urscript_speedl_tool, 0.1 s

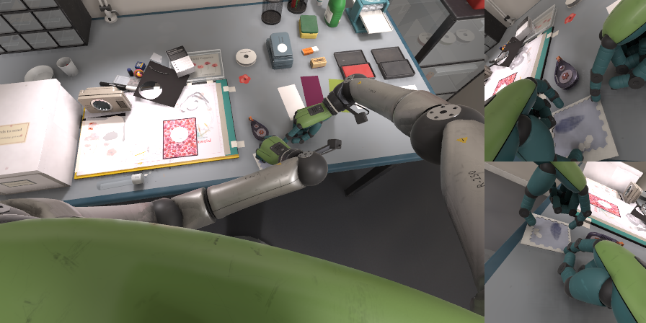R 184 694 369, -14 94 -32, -98 -17 -9, 0, tips 32 78 94, 29 110 121, 6 40 64, -10 38 59, -22 37 55. L 91 669 302, -5 100 6, 54 8 -84, 41, tips 15 -8 117, 15 -85 118, 7 -44 74, -10 -40 66, -22 -39 59. Camera 681, 0 92 40, 100 0 0

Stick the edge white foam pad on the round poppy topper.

speedl(in_tool([0.000, 0.000, 0.000, 0.00, 0.00, 0.00]), a=5) # right
rq_move(255) # right
set_thumb([0.000, 0.000, 0.000]) # right
set_index([0.000, 0.000, 0.000]) # right
set_middle([0.000, 0.000, 0.000]) # right
set_ring([0.000, 0.000, 0.000]) # right
set_little([0.000, 0.000, 0.000]) # right
speedl(in_tool([0.008, 0.004, 0.011, 0.00, 0.00, 0.00]), a=5) # left
rq_move(145) # left
set_thumb([0.000, 0.000, 0.000]) # left
set_index([0.000, 0.000, 0.000]) # left
set_middle([0.000, 0.000, 0.000]) # left
set_ring([0.000, 0.000, 0.000]) # left
set_little([0.000, 0.000, 0.000]) # left
